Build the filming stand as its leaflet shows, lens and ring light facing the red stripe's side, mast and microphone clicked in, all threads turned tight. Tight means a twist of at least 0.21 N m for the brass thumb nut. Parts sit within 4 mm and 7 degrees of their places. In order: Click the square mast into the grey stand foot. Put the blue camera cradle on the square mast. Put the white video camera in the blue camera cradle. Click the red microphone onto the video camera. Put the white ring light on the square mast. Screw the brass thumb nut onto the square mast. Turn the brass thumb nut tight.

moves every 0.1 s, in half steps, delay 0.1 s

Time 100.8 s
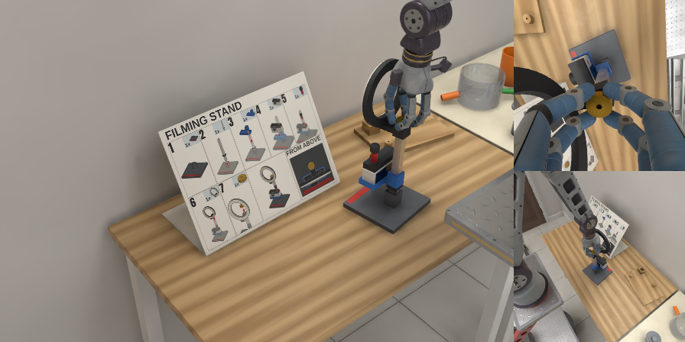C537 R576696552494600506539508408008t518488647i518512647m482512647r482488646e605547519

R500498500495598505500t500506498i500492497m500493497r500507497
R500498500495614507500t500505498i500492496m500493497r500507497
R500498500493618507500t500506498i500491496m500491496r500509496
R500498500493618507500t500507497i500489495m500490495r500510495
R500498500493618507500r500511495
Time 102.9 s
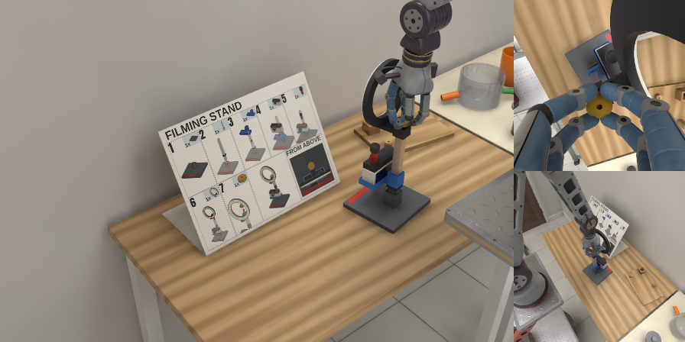C537 R576696552495600505467493594002t519491645i518509646m482508645r482492645e605547520

hold
Ri500494497m500495498r500504498
R500496500500496500500t500500499i500497498m500498498r500501499
R500498500502484500500t500496501i500503500m500504501r500496501
R498498500502468500500t500493502i500507501m500508502r500492502
R498498498503434496500t499492502i500507501m500508502r500492502
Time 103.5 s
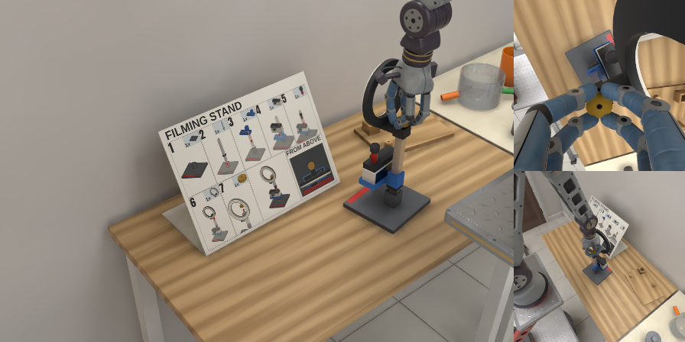C537 R576696552494600506459492591006t519489645i518511646m482510645r482490645e605546519

R500498500505402495500i500506501m500508502r500492502
R500500500507386495500t500498500i500503500m500504500r500497500
R500500500507382495500i500501500m500501500r500499500
R500500500507382493500
R500500500507382493500i500499500m500499500
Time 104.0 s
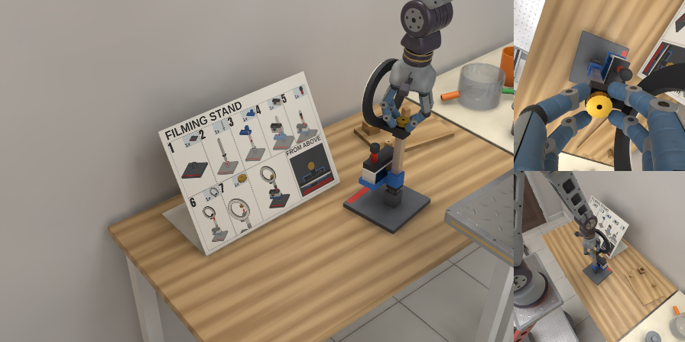C537 R576696552494600506404493528019t518483647i518517647m482518647r482483647e605546519

R500500500507382493500
R500500500507382493500
R500500500507382493500
R500500500505384493500
R500500500505384493500
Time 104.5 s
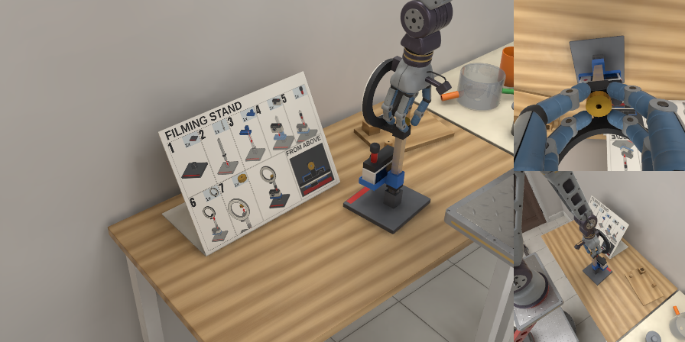C537 R576696552494600506433500426018t519483647i518517647m482517647r482483647e605546519

R500500500507382495500
R500500500507382495500
R500500500507390493500
R500500500505432495500
R500500500500476498500
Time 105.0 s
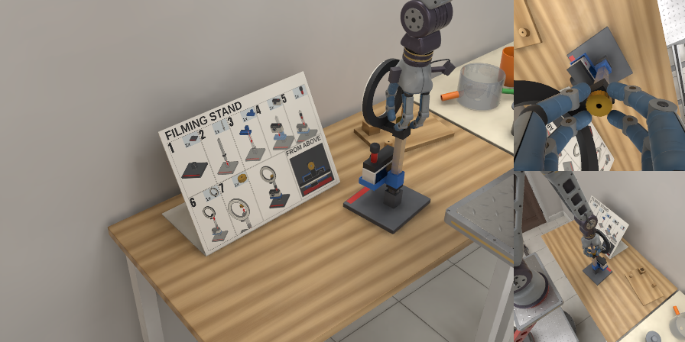C537 R576696552494600506534507406018t519483647i518517647m482517647r482483647e605546519

R500500500500496500500
hold
hold
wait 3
R500502500
hold
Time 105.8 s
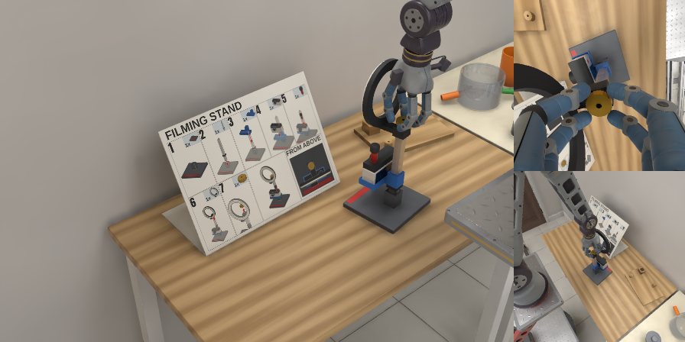C537 R576696552494600506544508411018t519483647i518517647m482517647r482483647e605546519

hold
hold
Rt500504500i500496500m500496500r500504500
R502500500500502500500t500505500i500495500m500495500r500505500
Rt500505500i500495500m500495500r500505500
R500500500500504502500t500504500i500495500m500495500r500505500
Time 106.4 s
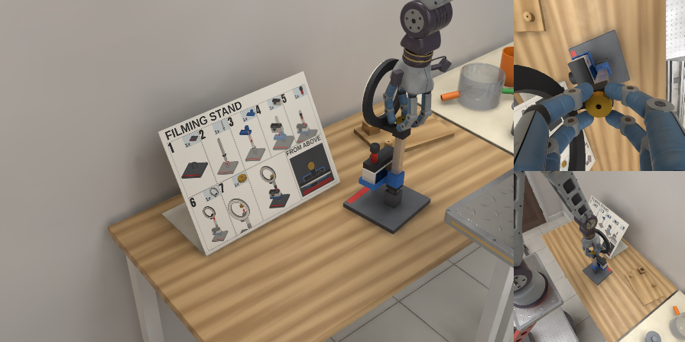C537 R577696552495600506543508410011t519487647i518513647m482514647r482486647e605547519

R500500500500514502500t500504498i500495498m500495498r500505498
R500500500498530502500t500507497i500490496m500490496r500509496
R500500500497564506500r500509496
R500500500497600508500i500492496m500492496
R500498500494614509500t500506497i500491496m500491496r500509496
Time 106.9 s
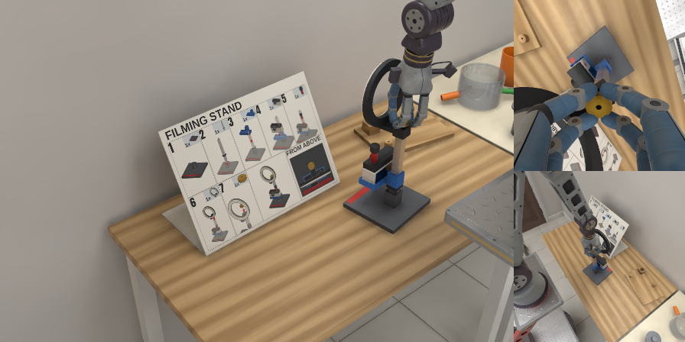C537 R577696552493600506507507401001t519491646i518508646m482509646r482491645e605546519

R500498500492616511500t500507498i500490496m500489496r500510496
R502498500492618511500t499508497i500489495m500488495r500512495
R502498500492618511500
R500498500492618509500m500488494
R500498500490618509500t499505498i500490496m500489495r500510496
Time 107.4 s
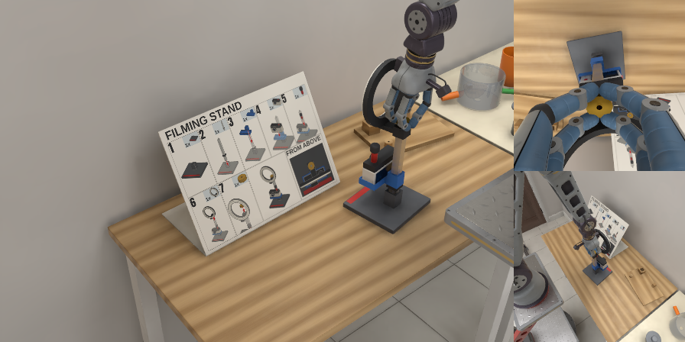C537 R577696552492599508414497449000t519493645i518508645m482509646r482492645e606546519

R500498500490618510500i500491496m500490495r500509496
R500498500490618510500r500508497
R500498500490618509500t500504498i500492496m500491496r500507497
R500498500490616509500i500492497m500492496r500506497
R500498500490618509500
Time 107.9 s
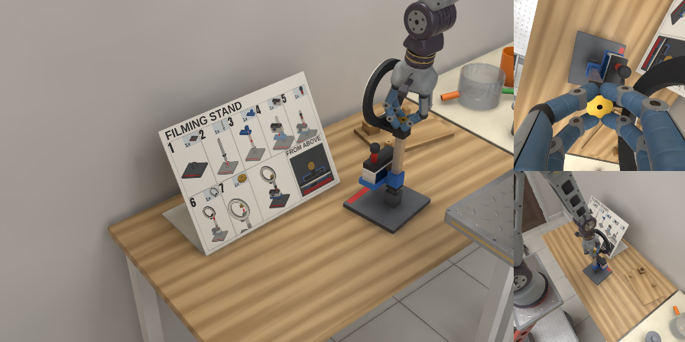C537 R576696552492599508417489555000t519492646i518508646m482509646r482492645e606546519

R500498500490610509500t499504498
R500498500495568507500i500491496m500491496
R500498500499524504500i500492496m500492497r500505498
Rt499503498i500494496m500494497r500503499
R500498500500500500500t499504498i500493496m500493497r500504499
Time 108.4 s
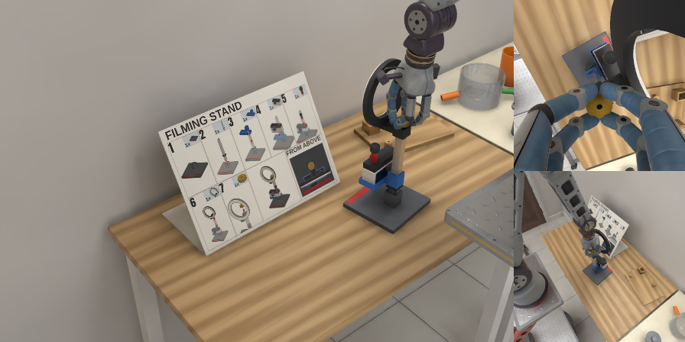C537 R576696552492599508467490594001t519491646i518508646m482508645r482492645e606546519

Rt500506497i500491495m500491496r500506498
Rt500506498i500492496m500492497
Ri500491496
Rt499506497i500490495m500490496r500508497
Rt499507496i500488494m500488495r500509496
R500496498
Rt499508497r500509497
Ri500487494m500488495r500510497
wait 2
R500496500500498500500t500504498i500493497m500494497r500504498
R500498500500494500500t500500499i500500499m500499500r500500499
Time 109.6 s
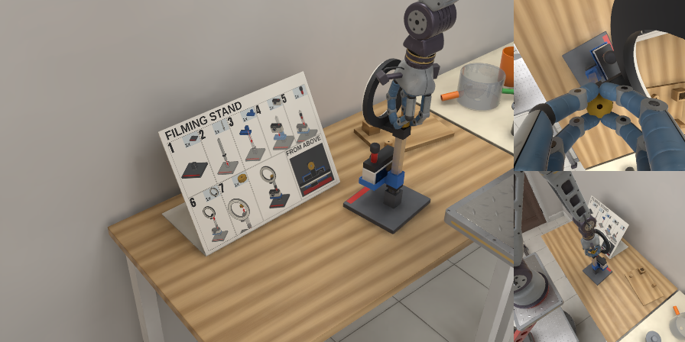C537 R577696552492599508467490594000t519492646i518508646m482508645r482493645e606546519

R500498500502486500500t500499500m500501500r500499500
R500498500502470498500i500500499
R500498500505434497500t500499500i500500499m500501500r500499500
R500498500507402493500t500498500m500501500
R500498500510388491500t499494500i500504500m500506500r500495500
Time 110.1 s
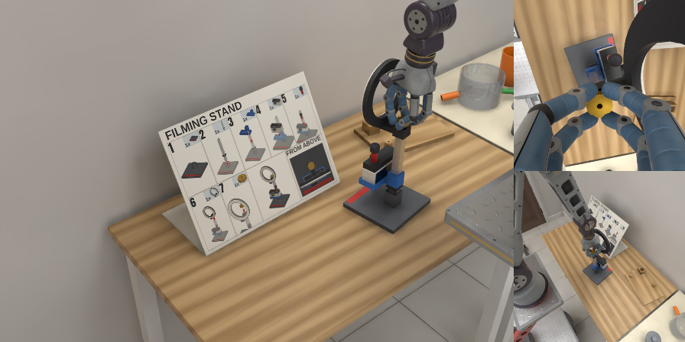C537 R577696552492599508442489580004t519491646i518511646m482510646r482490645e606546519

R500500500510382491500t499492500i500505499m500508500r500493500
R500500500510382491500t499492501i500506500m500509501r500492501
R500500500510382491500t500496501m500505501r500496501
R500500500510382491500t500500501i500502501m500501501r500500501
R500500500510382491500m500499500
